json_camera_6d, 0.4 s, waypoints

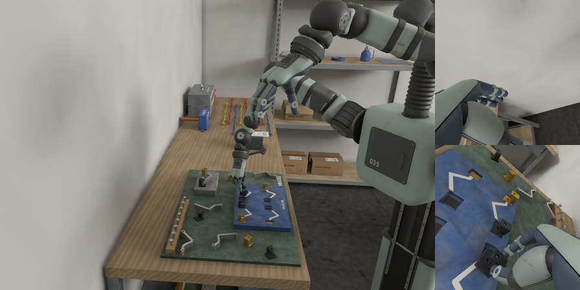R 96 169 1396, 12 87 47, -38 48 -79, 4, tips 14 28 104, 14 52 105, 6 38 53, -8 36 47. L 111 -62 685, -1 93 37, 90 -15 40, 81, tips 13 10 103, 18 -89 104, 3 -89 105, -11 -90 102. Base. Camera 1613, 2 -93 -38
{"right": {"position": [0.096, 0.169, 1.396], "rotation": [0.916, 0.088, -0.391, -0.383, 0.477, -0.791], "gripper": 0.004, "thumb": [0.014, 0.028, 0.104], "index": [0.014, 0.052, 0.105], "middle": [0.006, 0.038, 0.053], "ring": [-0.008, 0.036, 0.047]}, "left": {"position": [0.111, -0.062, 0.685], "rotation": [-0.427, -0.344, 0.836, 0.904, -0.149, 0.400], "gripper": 0.081, "thumb": [0.013, 0.010, 0.103], "index": [0.018, -0.089, 0.104], "middle": [0.003, -0.089, 0.105], "ring": [-0.011, -0.090, 0.102]}, "base": [0.000, 0.000, 0.000]}

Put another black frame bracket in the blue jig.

{"right": {"position": [0.091, 0.178, 1.381], "rotation": [0.982, -0.053, -0.183, -0.133, 0.494, -0.859], "gripper": 0.000, "thumb": [0.014, 0.038, 0.101], "index": [0.015, 0.042, 0.102], "middle": [0.006, 0.038, 0.053], "ring": [-0.008, 0.035, 0.048]}, "left": {"position": [0.111, -0.062, 0.685], "rotation": [-0.427, -0.345, 0.836, 0.904, -0.148, 0.400], "gripper": 0.081, "thumb": [0.013, 0.010, 0.103], "index": [0.018, -0.089, 0.104], "middle": [0.003, -0.089, 0.105], "ring": [-0.011, -0.090, 0.102]}, "base": [0.000, 0.000, 0.000]}
